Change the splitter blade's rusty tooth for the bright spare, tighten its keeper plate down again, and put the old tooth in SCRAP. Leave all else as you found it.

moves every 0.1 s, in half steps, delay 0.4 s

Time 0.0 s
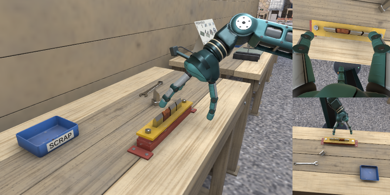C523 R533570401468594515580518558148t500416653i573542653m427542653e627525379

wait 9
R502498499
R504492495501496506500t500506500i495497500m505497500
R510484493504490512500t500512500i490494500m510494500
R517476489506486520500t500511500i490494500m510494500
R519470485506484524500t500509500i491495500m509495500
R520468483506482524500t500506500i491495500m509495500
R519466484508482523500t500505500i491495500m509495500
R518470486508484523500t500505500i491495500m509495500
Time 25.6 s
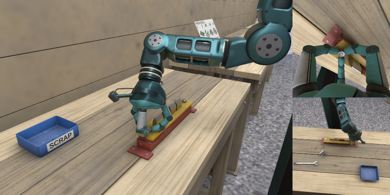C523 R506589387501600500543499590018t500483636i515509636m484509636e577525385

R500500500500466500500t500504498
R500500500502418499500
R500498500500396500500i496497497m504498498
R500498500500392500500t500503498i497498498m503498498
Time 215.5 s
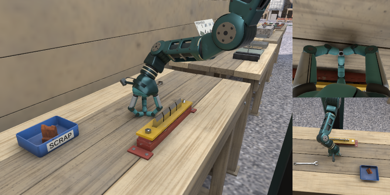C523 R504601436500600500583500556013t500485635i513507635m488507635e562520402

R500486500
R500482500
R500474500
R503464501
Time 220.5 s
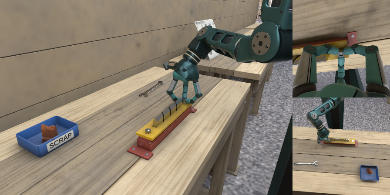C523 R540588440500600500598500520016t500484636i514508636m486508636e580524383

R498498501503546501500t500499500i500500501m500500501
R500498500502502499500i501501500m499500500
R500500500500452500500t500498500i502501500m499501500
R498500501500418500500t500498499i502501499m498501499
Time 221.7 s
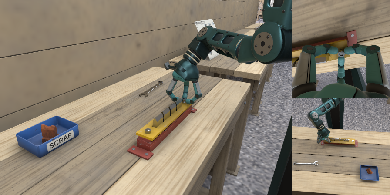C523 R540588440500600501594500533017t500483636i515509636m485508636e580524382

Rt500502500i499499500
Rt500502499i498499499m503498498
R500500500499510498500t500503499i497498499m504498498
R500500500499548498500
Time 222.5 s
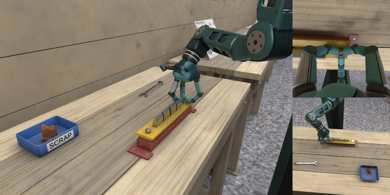C523 R540588440500600500589500547014t500485636i513507635m487508636e578524387

R500500500500594500500
R498500501501568502500t500501500i499500500m501499500
R498500501501532502500t500499500i501500500m499500500
R500500500500482500500
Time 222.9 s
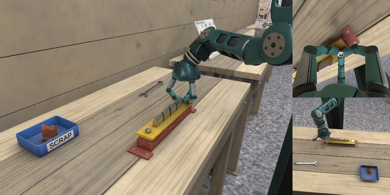C523 R540588440500600500597500474014t500485636i513507635m487508636e583524377

R500500500500436500500t500498500i502501500m498501500
R498500501500408500500t500497500i502501500m498501500
R498500501500398500500t500496500i503502500m497502500
R498500501500394500500t500502499i499499500m502499499
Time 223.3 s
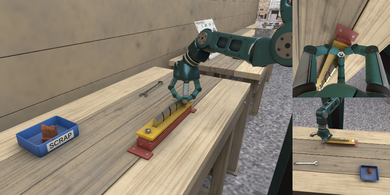C523 R540588440500600500580500440015t500484636i513508636m486508636e586523372

R500500500500392500500t500505498i496497498m505497497
R501500502500412500500t500507497i493496496m508496496
R500500500498450501500t500501501i501501501m500500501
R500500500500506500500t500499501i500500501m500500501
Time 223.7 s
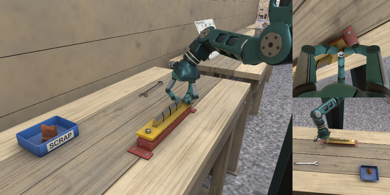C523 R540588440500600500600500502021t500480636i516509636m484509636e582524378

R500498500500562500500t500501499i498499499m502499499
R500500500500596500500t500503498i495497497m505497497
R500500500500606500500t500503498i496498498
R500500500500604500500
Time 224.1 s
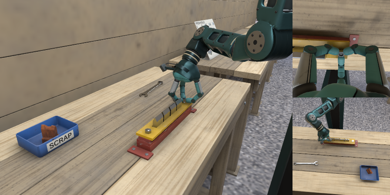C523 R540588440499600500586500550015t500484636i514508635m486508635e578524387

R500498500500600500500t500503498i496498498m505497497
R500498500501586502500t500502499i497498499m503498498
R498498501501554502500t500501500i499500500m501500500
R498500501501512502500t500499500i501500500m499500500
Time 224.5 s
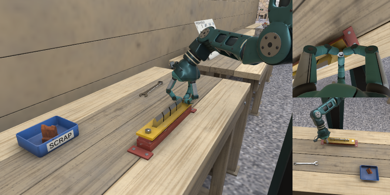C523 R540589440500600500599500485014t500484635i513507635m487508635e582524378

R500500500500462500500t500498500i501501500m499501500
R500500500500424500500t500497499i502501499m498501499
R498500501500402500500t500497500i503502500m498501500
R498500501500394500500t500502501i500500501m501499501
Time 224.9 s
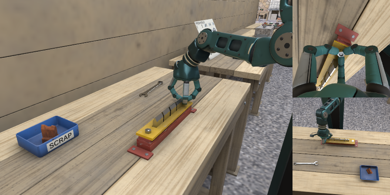C523 R540588440500600500579500439015t500484636i513507636m486508636e586523372

R500500500500392500500t500502500i498499500m502499500
R500500500500398500500t500504499i495497498m505497498
R500500500500428500500t500504497i493496495m507496495
Ri494497496
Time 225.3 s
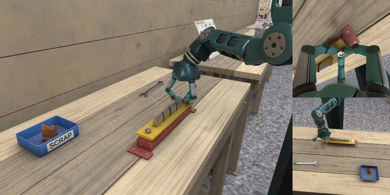C523 R540588440500600500600500491020t500481635i515509635m484509636e583524376

R500500500500528500500t500504498i494497497
R500498500500578500500
R500498500498604501500m505497497
R500500500498608501500
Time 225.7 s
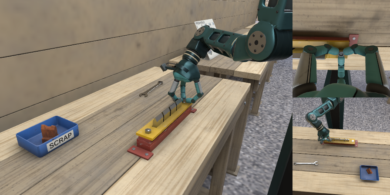C523 R540589440499600501587500550013t500484635i513507635m487507635e579524386

R500500500500602500500i496497497
R500500500502596499500t500502499i496498498m504498498
R498500501501572502500t500501499i498499499m502499499
R498498501501540502500t500499500i500500501m501500500
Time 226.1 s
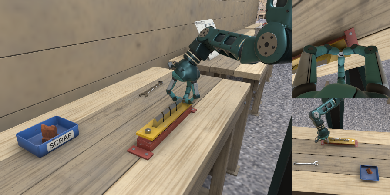C523 R540589440500600500600500496013t500485635i512507635m487507635e581524380

R500500500500492500500i501500500m499500500
R500500500500444500500t500498500i501501500m499501500
R498500501500412500500t500498500i502501499m498501499
R498500501500398500500t500497499i503502499m497502499
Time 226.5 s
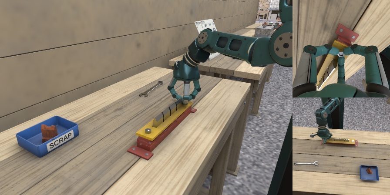C523 R540589440499600500580500440014t500485635i513507635m487508636e586523372

R498500501500394500500t500500501i500500501m500500501
R500500500500392500500t500503500i496498499m504498499
R501500502500408500500t500505499i493496497m507496497
R498500501500444500500t500505498i493496496m507496496
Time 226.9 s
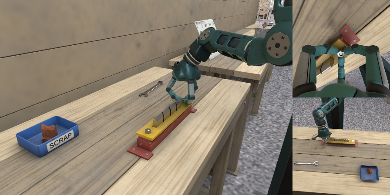C523 R540588440500600500598500479018t500482635i515508636m485509636e584523375

R500500500500492500500
R500498500500550500500
R500500500500592500500
R500500500500606500500t500503498
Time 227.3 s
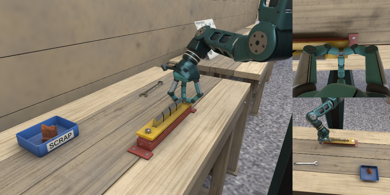C523 R540589440500600501588500547014t500484635i512507635m487508635e579524386

R500498500498606501500
R500500500500600500500
R500500500500590500500i496498498m504498498
R497498499501560502500t500501499i499499499m501499499
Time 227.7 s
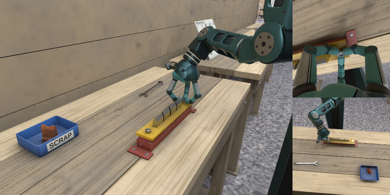C523 R540589440500600500600500508013t500485635i512507635m487508635e581524382

Rt500499500i501500500m499500500
R500500500500472500500t500498500
R500500500502430499500t500498500i501501500m498501500
R498500501500406500500t500497500i502501500m498501500
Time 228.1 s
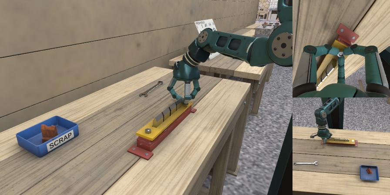C523 R540589440500600499582500443013t500485635i512507635m487508635e585523373

R498500501500396500500t500500501i501501501m499501501
R498500501500392500500i499499500m501499500
R500500500500392500500t500504499i495497498m504498498
R501500502498420501500t500505497i493496496m507496496
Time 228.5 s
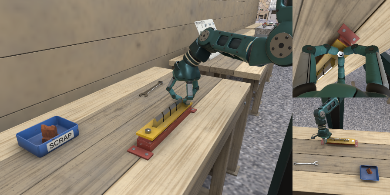C523 R540589440500600500595500468017t500482635i514508636m485509635e585523374

R500500500498460501500
R500500500500486500500t500504498i495497497
Rt500503499m504498498
hold
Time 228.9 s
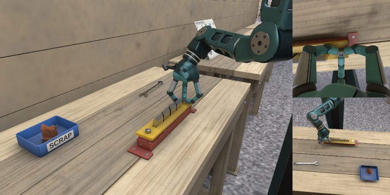C523 R540589440500600501590500543015t500484636i513508636m486508635e580524384

hold
R500500500499544498500i496498498
R500500500499588498500t500502499
R499500498500606500500i497498498
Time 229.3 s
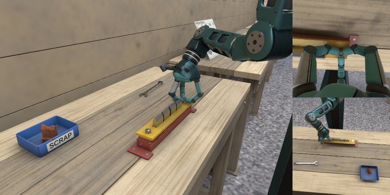C523 R540589440499600501585500552013t500485635i512507635m487508635e578524388

R499500498501606502500m503498498
R500500500501602502500
R500500500500596500500t500501499i497499498m502498499
R498500501500570500500i499499499m501499499
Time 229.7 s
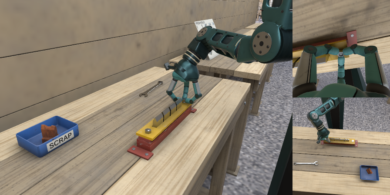C523 R540589440500600500599500514013t500485635i512507635m487508635e580524383

R498500501503536501500t500499500i501500500m501500500
R500500500502486499500m499500500
R500500500500440500500t500498500i501501500m499501500
R498500501500412500500t500498500i502501500m498501500
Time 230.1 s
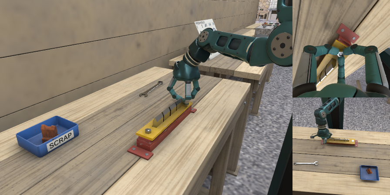C523 R540589440500600499584500446014t500484635i512507635m487508635e585523373

R498500501500398500500t500496500i503502500m497502500
R498500501500392500500t500501500i499500500m500500501
R500500500500392500500t500504499i496498498m504498498
R501500502500410500500t500506498i493496497m507496497
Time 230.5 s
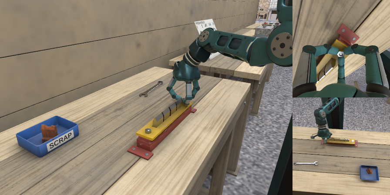C523 R540589440500600500593500463017t500483636i514508636m485508636e585523373

R500500500498448501500t500505498i493496496m507496496
R500500500497500499500
R500498500499556498500i496498498m504498498
R500498500500592500500
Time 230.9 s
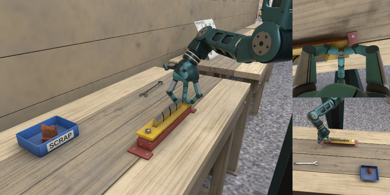C523 R540589440500600501592500538016t500484635i514508635m486508635e580524383

R500500500500606500500
R500500500500606500500i495497497m505497497
R500500500500600500500i496497497
R500500500501588502500t500502499i497498498m503498498
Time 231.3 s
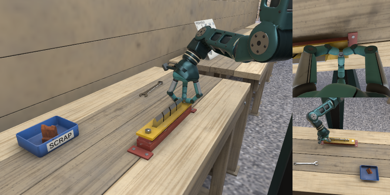C523 R540589440500600500597500526013t500485635i512507635m487508635e579524385

R498498501503556501500t500501500i499500500m501499500
R497500499503518501500t500499500i501500500m499500500
R500500500500468500500t500498500i501501500m499501500
R500500500499426498500t500498499i502501499m498501499
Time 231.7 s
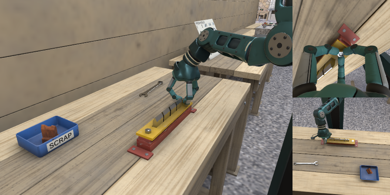C523 R540589440500600499588499453013t500485635i512507635m487508635e584523374

R498500501500404500500t500497500m498501500
R498500501500396500500t500501501i500500501m500500501
R500500500500392500500i499499500m501500500
R500500500500394500500t500503499i496498498m504498498
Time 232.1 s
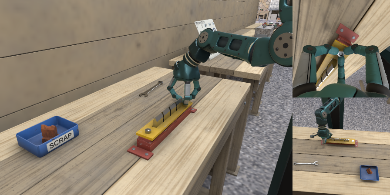C523 R540589440500600500589500454016t500483635i514508636m486508636e586523373

R500500500498424501500t500505497i493496496m507496496
R498500501498466501500
R500500500499524498500t500503499i496498498m504498498
R500500500499574498500
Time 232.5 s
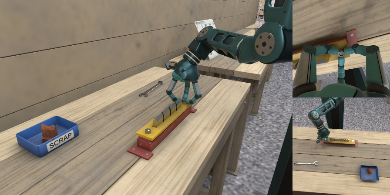C523 R540589440500600501596500528017t500483636i514508636m485509636e581524381

R500500500500600500500
R500500500501608502500i496497497m505497497
R500500500500604500500t500503498
R500500500500598500500
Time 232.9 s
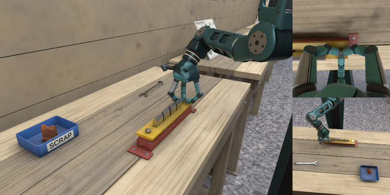C523 R540589440500600500593500536013t500485635i512507635m487508635e579524386

R500500500501576502500t500501499i498499499m502499499
R498498501501542502500t500500501i500500501m500500501
R500500500500498500500t500499500i501500500m499501500
R500500500500448500500t500498500i501501500m498501500
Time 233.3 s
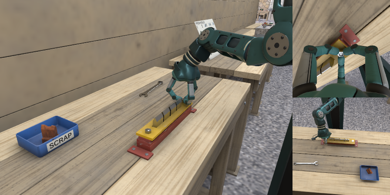C523 R540589440500600499593499462013t500485635i512507635m487508635e584523375

R500502500500416500500t500497499i502501499m498501499
R498502501500400500500t500497500i503502500m498501500
R498500501500394500500t500500501i501501501m499500501
R498498501500392500500t500503500i498499500m502499500
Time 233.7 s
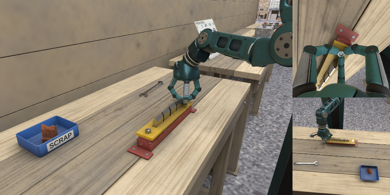C523 R540589440500600500584500446015t500484636i513508635m486508636e586523372

R498498501500404500500t500505498i494497498m505497498
R501500502500440500500t500500501i500500501m500500501
R500500500498486501500t500499501i501500501m500500501
R500500500498544501500t500501500i499499499m502499499
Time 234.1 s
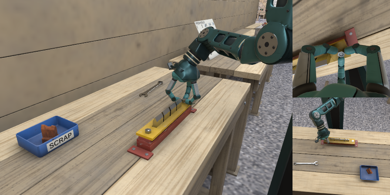C523 R540589440500600500599500516020t500482636i516509636m484509636e581524380

R500500500500588500500t500504498i495497497m505497497
R502500499500606500500t500504497i495497496m506497496
R500498500500606500500
R500498500500600500500
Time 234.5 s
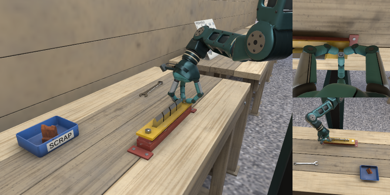C523 R540589440499600500589500545017t500483636i514508636m485509636e579524387

R500498500502592499500t500503498i497498498m503498497
R498498501503564501500t500501499i499499499m501499499
Rt500499500i501500500m499500500
R499498498500476500500t500498500i501501500
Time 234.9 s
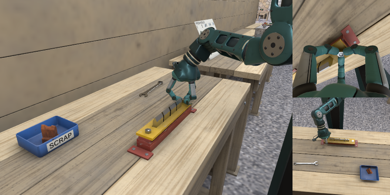C523 R540589440500600499596500472013t500485635i512507635m487508635e583524377

R500500500499434498500t500498500i501501500m499501500
R500502500500408500500t500497500i502501500m498501500
R498500501500396500500t500499501i501501502m499501501
R498500501500392500500t500501500i500500501m501499500
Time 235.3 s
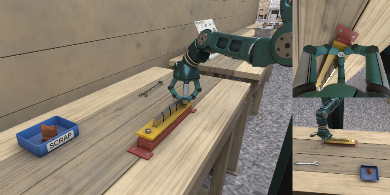C523 R540589440500600500581500441016t500484635i513508635m486508636e586523372

R501500502500392500500t500504499i496498498m504498498
R501500502500418500500t500505498i493496496m507496496
R500500500498456501500t500505498i494496496
R500500500498484501500m506497497
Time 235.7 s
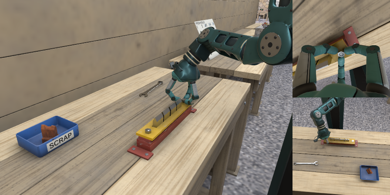C523 R540589440500600500600500505020t500481636i515509636m484509636e582524378

Rt500502499i498499499m503498498
hold
R500500500499500498500
Rm503498499
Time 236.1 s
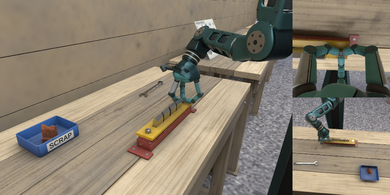C523 R540589440499600500586501552013t500485635i512507635m487508635e579524387

R500500500500528500500
R500500500500570500500
R500500500500598500500i498499499m503498498
R500500500500606500500
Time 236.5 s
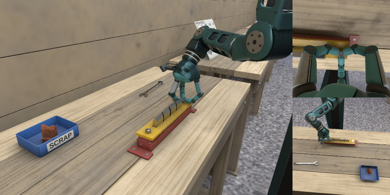C523 R540589440499600500585500552013t500485635i513507635m487508635e578524388

R500500500500604500500m504498498
R500500500500598500500i497498499
R500500500502582499500i498499499m503498498
R498500501503550501500t500501500i499500500m501500500
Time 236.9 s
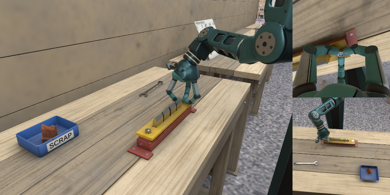C523 R540589440500600500600500502014t500485635i513507635m487508635e581524381

R498500501501508502500t500499500i501500500m499500500
R500500500500458500500t500498500i502501500m498501500
R500500500500420500500t500497500m498501500
R498500501500402500500t500497500i503502500m497501500
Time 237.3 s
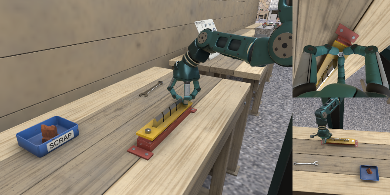C523 R540589440500600500581500442014t500485635i513507635m487508635e586523373

R498500501500394500500t500502501i499500501m501499501
R500500500500392500500t500502500i498499500m502499500
R500500500500400500500t500504499i495497498m505497498
R498500501498432501500t500505497i494496496m506496496
